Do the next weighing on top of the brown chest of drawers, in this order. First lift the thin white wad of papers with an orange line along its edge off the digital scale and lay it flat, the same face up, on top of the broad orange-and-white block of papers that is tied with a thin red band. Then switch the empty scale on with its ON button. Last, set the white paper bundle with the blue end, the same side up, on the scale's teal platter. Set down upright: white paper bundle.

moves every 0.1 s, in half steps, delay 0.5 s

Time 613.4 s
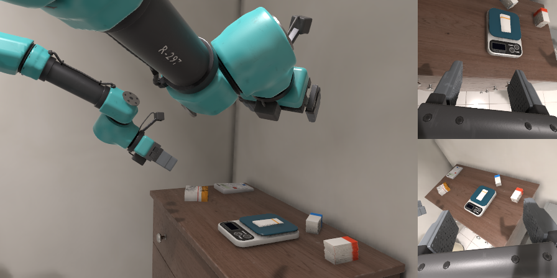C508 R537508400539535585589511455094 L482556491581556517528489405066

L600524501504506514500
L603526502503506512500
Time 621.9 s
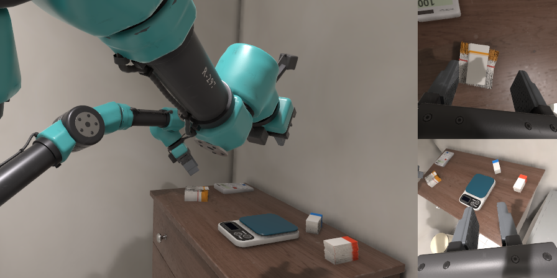C508 R535527415539550578586510451020 L491572559559581504508500400084

R491576565481504507500 L452454450498502504500
R491576565481504507500 L463464460
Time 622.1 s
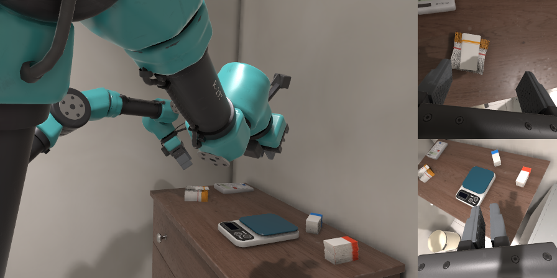C508 R534535423539556573585508449002 L485566553558581504508500400094

R488576564481504507500 L471472469
R491578565481506507500 L484486482
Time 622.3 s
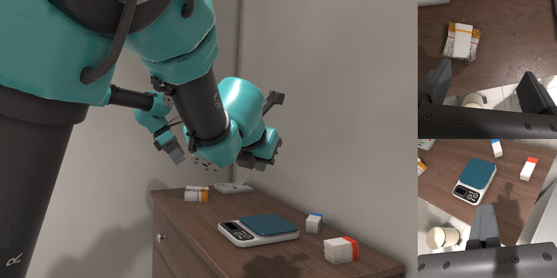C508 R533544430538562569584508447000 L478560546557582505508501400094

R491578565482504509500
R492572562484504508500 L500500500
